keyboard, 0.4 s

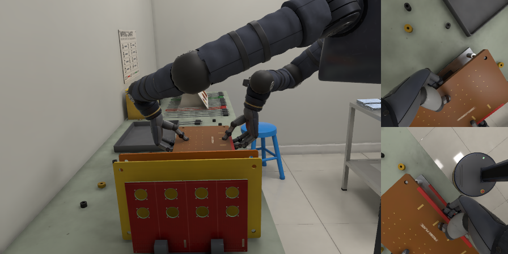R 108 346 969, -82 57 -5, 56 81 19, 7, tips 15 33 123, 22 56 125, 4 53 125, -11 53 122, -27 51 108. L -41 344 974, 88 47 3, 47 -87 -16, 5, tips 15 -35 124, 21 -56 125, 2 -53 125, -13 -52 122, -28 -56 109. Base. Camera 448, -1 29 96, 100 5 0

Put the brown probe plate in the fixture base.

R> f1 l1 x7 L> f3 w1 k1 l1 x5
